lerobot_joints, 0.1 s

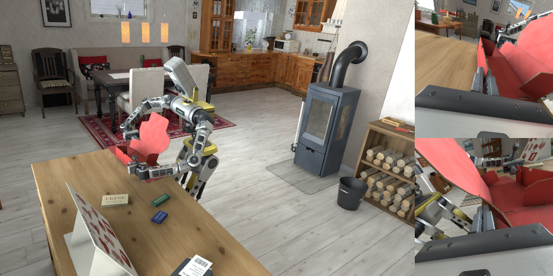R joints 40 70 -71 96 -18 67 -116, 344 -191 887, -10 99 -14, 99 10 0, 2. L joints 42 36 -50 69 -43 69 -94, 495 88 885, -1 -99 -14, -100 1 0, 6. Torso joints 386. Base. Camera 1054 1671 1795, -53 -75 -40, -83 55 6
{"right_j1.pos": 39.7, "right_j2.pos": 70.3, "right_j3.pos": -71.1, "right_j4.pos": 95.6, "right_j5.pos": -17.6, "right_j6.pos": 67.2, "right_j7.pos": -115.6, "right_grip.pos": 2, "left_j1.pos": 42.1, "left_j2.pos": 35.6, "left_j3.pos": -49.5, "left_j4.pos": 68.6, "left_j5.pos": -43.4, "left_j6.pos": 68.6, "left_j7.pos": -94.4, "left_grip.pos": 6, "t1.pos": 386.1, "forward.pos": 0.0, "left.pos": 0.0, "turn_left.pos": 0.0}

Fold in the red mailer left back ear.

{"right_j1.pos": 43.1, "right_j2.pos": 69.5, "right_j3.pos": -73.6, "right_j4.pos": 91.4, "right_j5.pos": -16.6, "right_j6.pos": 70.3, "right_j7.pos": -116.0, "right_grip.pos": 38, "left_j1.pos": 42.3, "left_j2.pos": 35.4, "left_j3.pos": -49.7, "left_j4.pos": 68.2, "left_j5.pos": -43.5, "left_j6.pos": 69.3, "left_j7.pos": -94.4, "left_grip.pos": 0, "t1.pos": 385.7, "forward.pos": 0.0, "left.pos": 0.0, "turn_left.pos": 0.0}
